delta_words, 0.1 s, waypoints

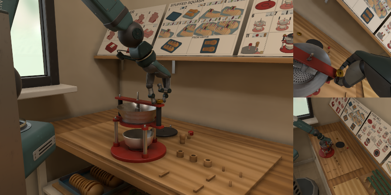R 40 157 820, 0 100 0, 83 0 55, 15, tips 14 26 125, 15 68 125, 6 44 71. Base. Camera 382, 0 18 98, 100 0 0

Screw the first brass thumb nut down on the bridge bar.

R right 0 cw 1 open 3t496499500i503502500m500500500 B500500500
